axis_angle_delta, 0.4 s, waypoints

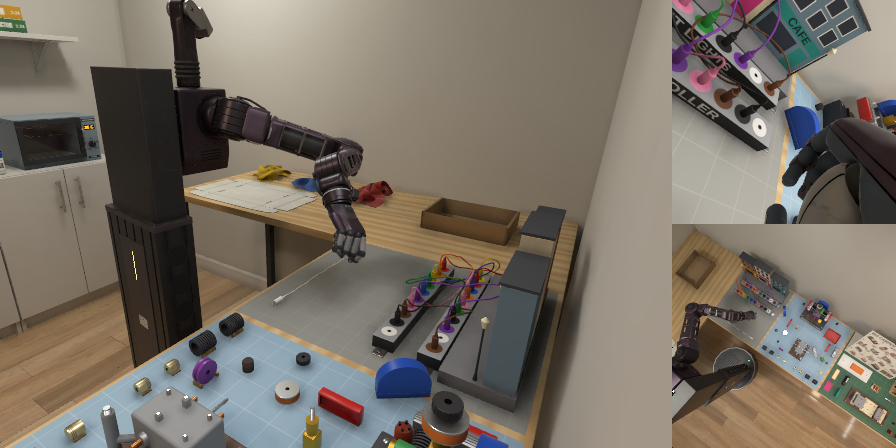R 9 -583 122, -27 6 -96, -23 -97 1, 8, tips 15 25 90, 15 55 91, 5 37 62, -9 34 55, -18 33 50. Base. Camera -612 -1045 490, 74 58 -35, 63 -78 3

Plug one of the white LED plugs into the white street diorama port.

position: -4.3 8.9 -3.8; rotation: 0.10 0.80 0.59 26.1; thumb: 0.0 -0.1 0.1; index: 0.0 -0.1 0.0; middle: 0.0 0.0 0.0; ring: 0.0 0.0 0.1; little: 0.1 0.0 -0.1
base: 0.0 0.0 0.0
